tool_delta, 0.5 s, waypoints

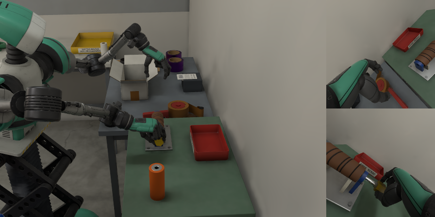R -31 743 1104, 40 91 2, 91 -41 5, 10, tips 17 33 123, 16 70 124, 6 45 63, -10 42 57, -22 41 51. L -39 618 1451, 0 100 0, -98 0 18, 66, tips 15 -6 124, 24 -87 125, 6 -87 125, -10 -40 66, -22 -39 59. Camera 819, -1 48 88, 100 1 0

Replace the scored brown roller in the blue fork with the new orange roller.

R411501499516500502490t505544473i510446466m500500500r499501499l500500500 L509497497500499499499t500500500i500500500m500501500r500499500l500500500
